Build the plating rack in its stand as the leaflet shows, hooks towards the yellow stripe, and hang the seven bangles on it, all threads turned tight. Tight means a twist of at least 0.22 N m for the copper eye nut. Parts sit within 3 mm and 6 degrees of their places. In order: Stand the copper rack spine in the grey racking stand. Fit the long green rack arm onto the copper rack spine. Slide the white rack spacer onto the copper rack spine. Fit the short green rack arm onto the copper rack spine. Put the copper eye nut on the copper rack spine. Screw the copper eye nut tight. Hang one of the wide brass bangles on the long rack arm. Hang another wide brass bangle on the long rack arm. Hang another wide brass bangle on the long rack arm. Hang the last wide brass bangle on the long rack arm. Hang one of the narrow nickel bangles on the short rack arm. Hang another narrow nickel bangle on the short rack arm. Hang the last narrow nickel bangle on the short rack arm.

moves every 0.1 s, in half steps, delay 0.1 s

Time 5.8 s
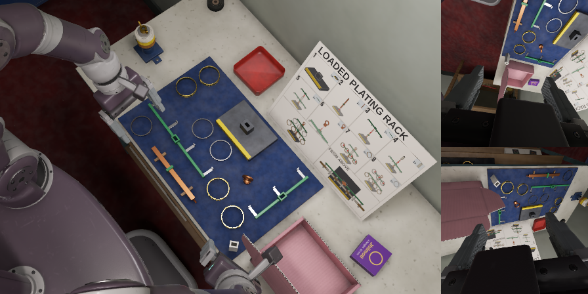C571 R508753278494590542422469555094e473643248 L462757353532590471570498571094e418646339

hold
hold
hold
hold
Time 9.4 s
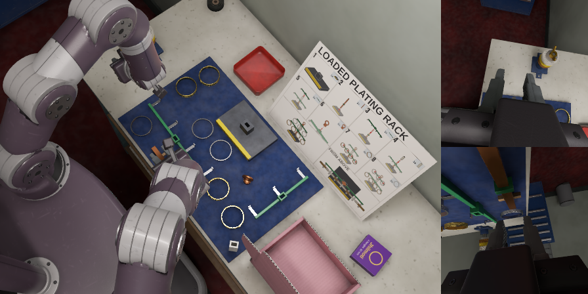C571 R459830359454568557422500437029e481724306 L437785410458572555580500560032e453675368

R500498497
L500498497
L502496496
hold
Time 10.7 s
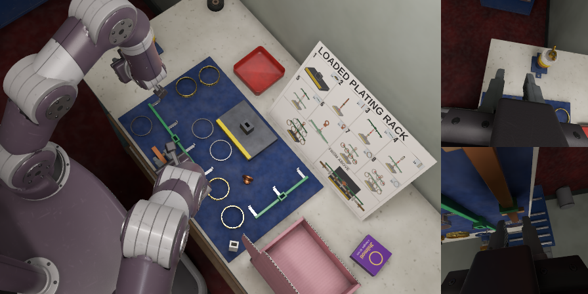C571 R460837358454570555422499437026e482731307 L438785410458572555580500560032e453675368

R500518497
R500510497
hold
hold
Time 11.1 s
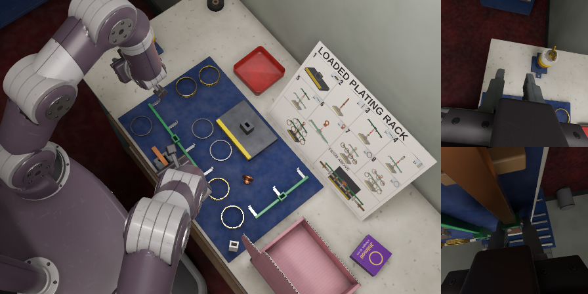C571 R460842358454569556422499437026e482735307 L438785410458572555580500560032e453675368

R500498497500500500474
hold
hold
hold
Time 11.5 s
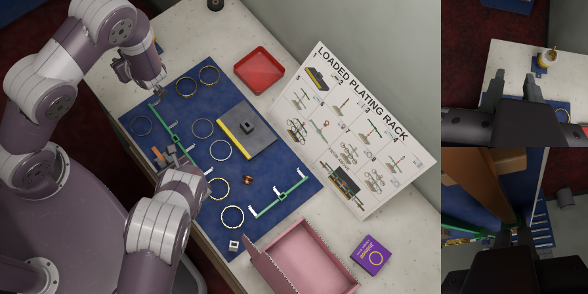C571 R460842358454570556422499437013e482735307 L438785410458572555580500560032e453675368

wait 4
R499496496
hold
hold
hold
R503470498500498497500
R507446500500496493500
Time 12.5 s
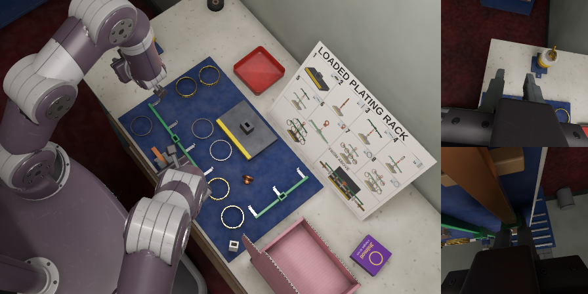C571 R460842358454569556422499437013e482735307 L438785410458572555580500560032e453675368

R517450503498488484500
R525464507497482475500
R532476509496478471500
R533484508497478470500
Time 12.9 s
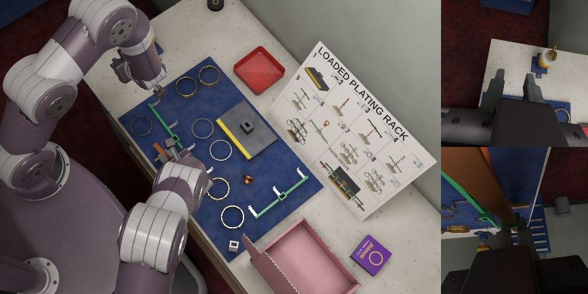C571 R464832359458575552428507431013e483723307 L438785410458572555580500561032e453675368

R533486508497478470500
R533488508496478468500
R534486509496478468500
R535488507496480468500
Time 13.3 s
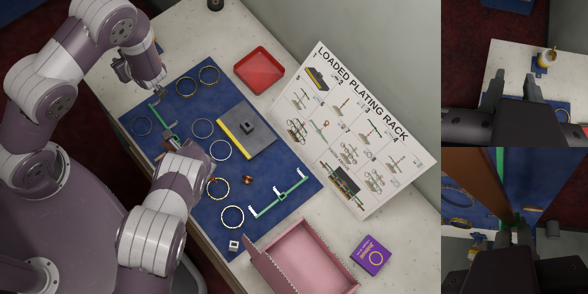C571 R471830361468584544443520420013e483717309 L438785410458572555580500560032e453675368

R535488507496480468500
R533486508496478468500
R534484509497478470500
R534484509497480470500
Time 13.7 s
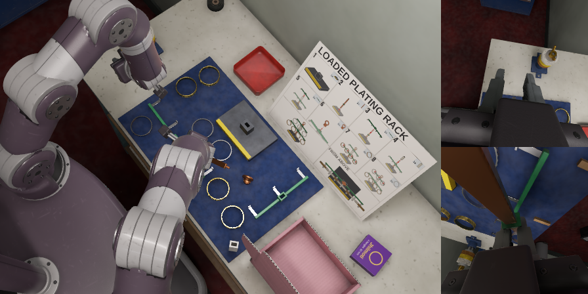C571 R479828363481591537462528412013e483712312 L438785410458572555580500560032e453675368

R534486509496480468500
R534486509496478468500
R534486509496478468500
R534484509497478470500
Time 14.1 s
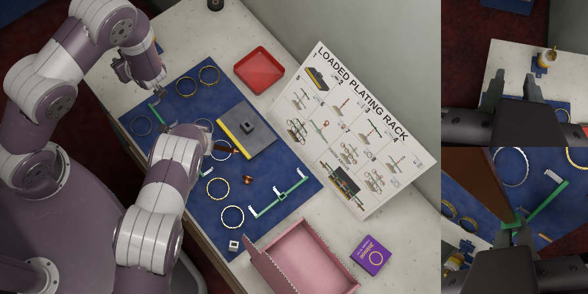C571 R486825366496594533484532407013e482708316 L438785410458572555580500560032e453675368

R535484507497480470500
R535484507496480468500
R534484509498478467500
R534484509499478468500
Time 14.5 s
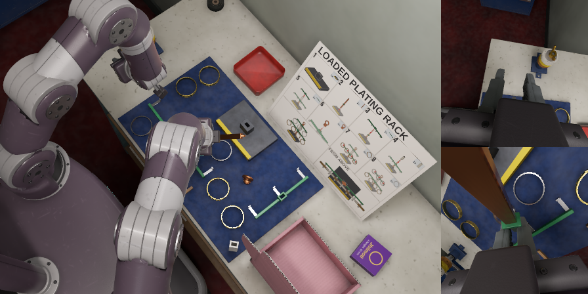C571 R494822369512594531506531405013e481705320 L438785410458572555580500560032e453675368

R534484509497480470500
R534482509496480468500
R534482509496478468500
R534482509497478470500
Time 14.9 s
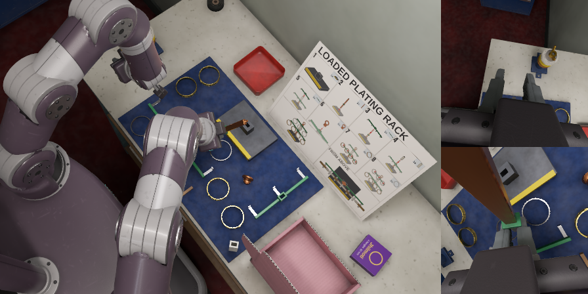C571 R502819371528590533528525407013e480704323 L438785410458572555580500560032e453675368

R534482509499480468500
R534482512499480468500
R534482512497480470500
R534482512497480470500
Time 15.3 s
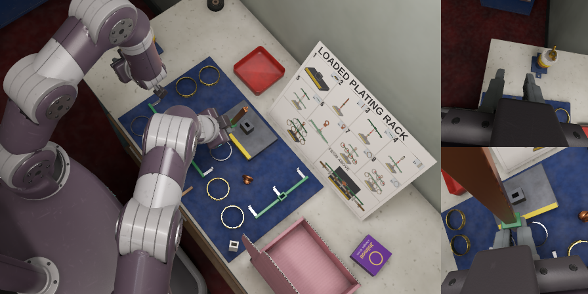C571 R509816374542583537547514413013e480705323 L438785410458572555580500560032e453675368

R539490516497480470500
R543498521498482474500
R535506521501490484500
R523510515
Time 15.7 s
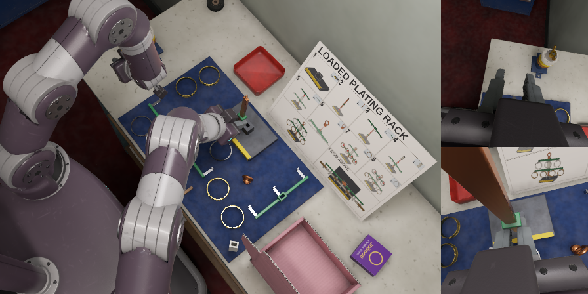C571 R517815379552574542562501421013e481709324 L438785410458572555580500560032e453675368

R512506506
R503500500
hold
hold
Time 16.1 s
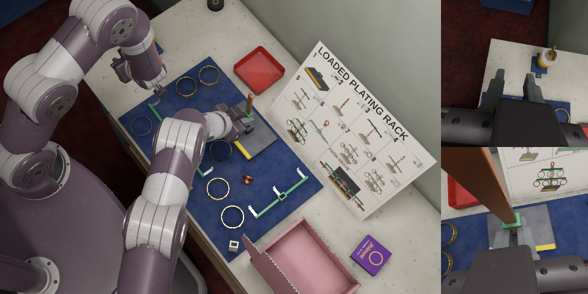C571 R521816381554573543562500422013e483713324 L438785410458572555580500560032e453675368

R502500499499500498500
R504504502
R504508502
R503508500500498500500
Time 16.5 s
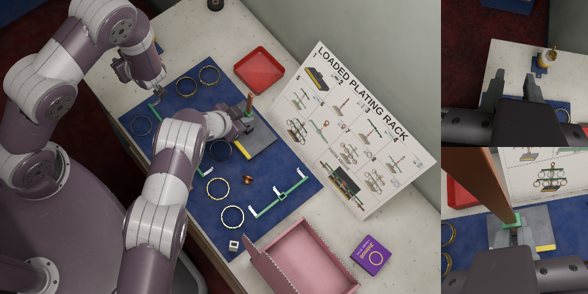C571 R521817382554573542562499422013e483714325 L438785410458572555580500560032e453675368

R500508497
R498510497500500500500
R498510497
R499510498
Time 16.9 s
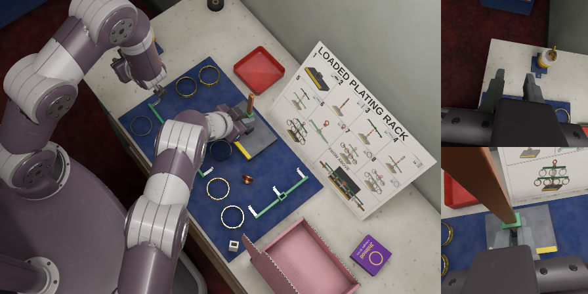C571 R522820382554573542563498422013e483716325 L438785410458572555580500560032e453675368

R499506496
hold
hold
hold
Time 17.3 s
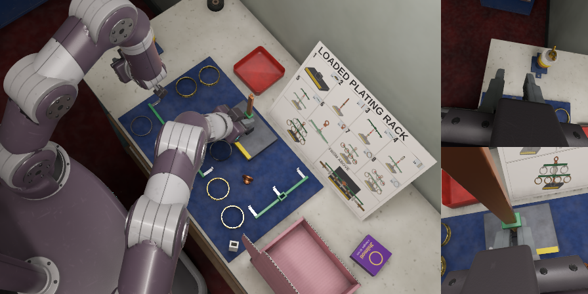C571 R522822382554573542563499422013e483718325 L438785410458572555580500560032e453675368

R498516497498500501500
R498532497498500504500
R498530494
R498516494
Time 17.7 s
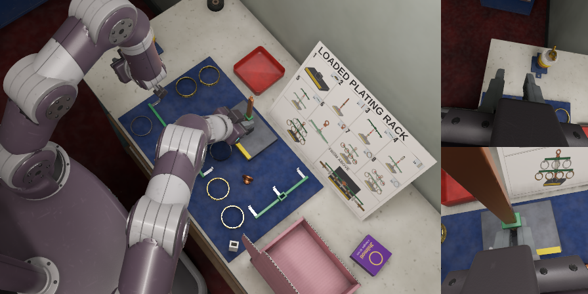C571 R522826382553574541563499422013e484722325 L438785410458572555580500560032e453675368

R498506494
hold
hold
hold
R496500495498500501521
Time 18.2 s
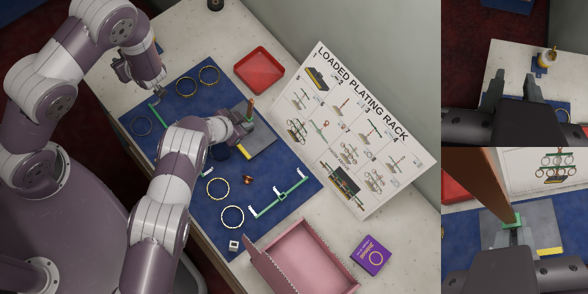C571 R522828382553574542563499422013e484724325 L438785410458572555580500560032e453675368

hold
R499498496500500500500
hold
R492492489
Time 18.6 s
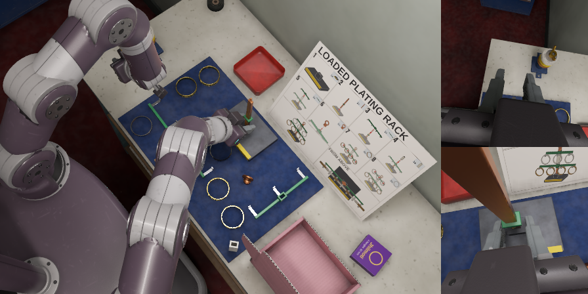C571 R521828382553574541563499422034e484724325 L438785410458572555580500560032e453675368

R472482476
R461472457500502500497
R460462435498508501500 L498498497
R479460418496516505500
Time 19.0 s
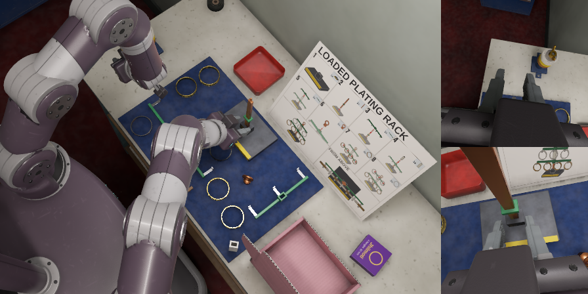C571 R517825377553574541563499422033e481718325 L438785410458572555580500561032e453675368

R517466408496526508500
R542470405496532508500 L507508490
R550470403493532508500 L521524477
R549470402493532508500 L532544462
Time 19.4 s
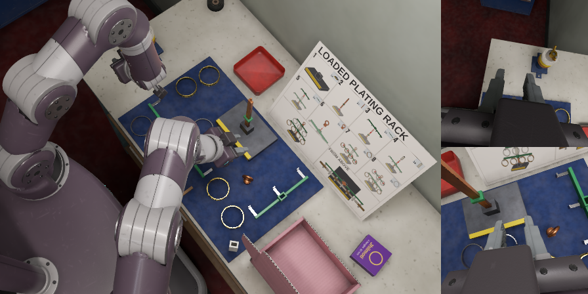C571 R517817359555577531549500413031e482706322 L438786409458572555580500561032e454676368

R548470400493534508500 L540560450
R548468403493534508500 L546568444
R548470403496536508500 L547570443
R546470401498536507500 L547570443
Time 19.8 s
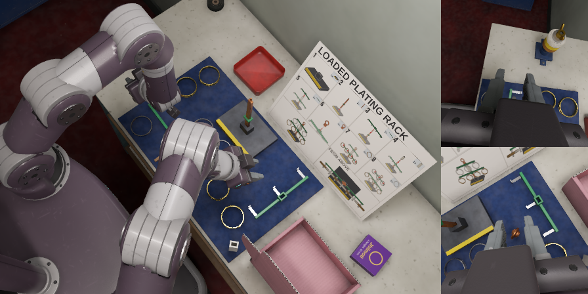C571 R527810340556582515528499404031e490695316 L446798400458572555579500561032e465687363

R546470404498536507500 L547570443
R544470408499536506500 L547570443
R541470410501538504500 L547570443
R533476423501532502500 L547570443
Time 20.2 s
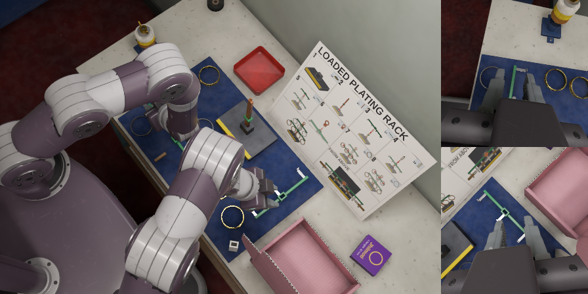C571 R537804320553585501503499400031e500687308 L456813388457571556579500561032e477703354

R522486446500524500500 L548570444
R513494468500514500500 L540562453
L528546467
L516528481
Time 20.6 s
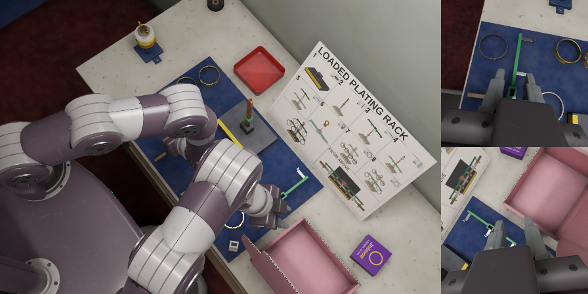C571 R542801308551586493486500401031e505683302 L466828377457571556579500561032e483718343

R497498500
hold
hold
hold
